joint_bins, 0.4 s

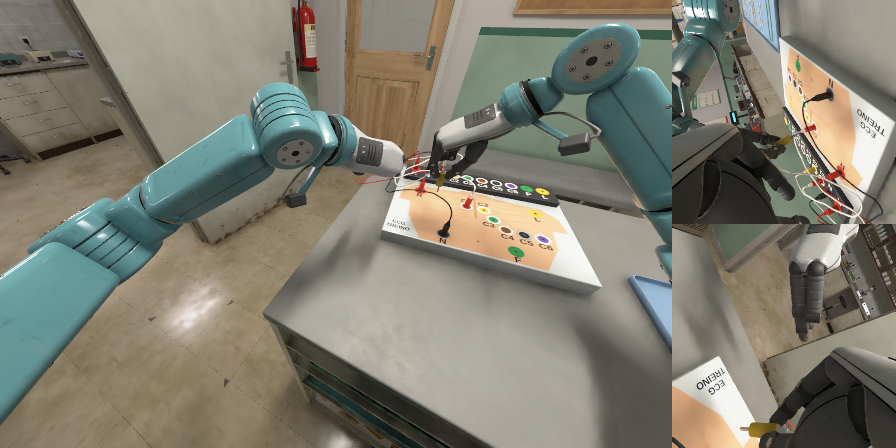R joints 89 43 -43 91 87 -86 -40, 600 -214 158, 30 -6 -95, 23 97 1, 0, tips 16 36 124, 17 58 125, 6 45 62. L joints 90 16 -61 104 52 -60 -40, 589 -79 178, 83 -17 -54, 21 98 1, 9, tips 15 -30 124, 16 -64 126, 6 -43 74. Torso joints 192. Base. Head 0 43. Camera 202 0 389, 73 0 -68, 0 -100 0

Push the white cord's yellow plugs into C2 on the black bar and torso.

102 171 141 133 123 157 90 0 128 128 128 128 128 128 128 128 128 139 79 122 33 174 160 55 24 128 128 128 128 128 128 128 128 128 129 128 128 128 128 128
